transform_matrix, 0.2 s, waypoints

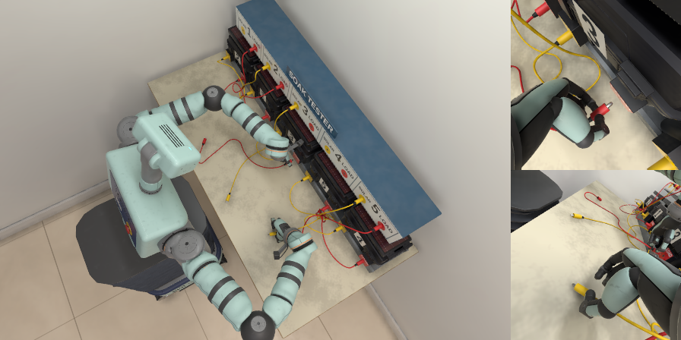R 415 -282 39, -20 3 -98, 20 98 -1, 12, tips 14 21 90, 15 55 91, 6 37 62. L 597 -76 50, 26 -56 -79, -2 -82 57, 1, tips 15 -29 90, 16 -48 91, 6 -38 53. Base. Camera 207 -456 1265, 20 32 -93, 87 -49 2
right matrix: -0.960 0.202 -0.196 0.415 0.199 0.979 0.033 -0.282 0.198 -0.007 -0.980 0.039; gripper: 0.012; thumb: 0.014 0.021 0.090; index: 0.015 0.055 0.091; middle: 0.006 0.037 0.062
left matrix: 0.965 -0.019 0.262 0.597 0.136 -0.819 -0.557 -0.076 0.225 0.573 -0.788 0.050; gripper: 0.001; thumb: 0.015 -0.029 0.090; index: 0.016 -0.048 0.091; middle: 0.006 -0.038 0.053
base: 0.000 0.000 0.000

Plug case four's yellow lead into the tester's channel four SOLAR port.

right matrix: -0.950 0.256 -0.177 0.414 0.251 0.967 0.050 -0.281 0.184 0.003 -0.983 0.033; gripper: 0.010; thumb: 0.014 0.022 0.090; middle: 0.006 0.037 0.061
left matrix: 0.964 -0.008 0.266 0.602 0.146 -0.820 -0.554 -0.076 0.223 0.573 -0.789 0.050; gripper: 0.000; thumb: 0.018 -0.051 0.075; index: 0.020 -0.027 0.075
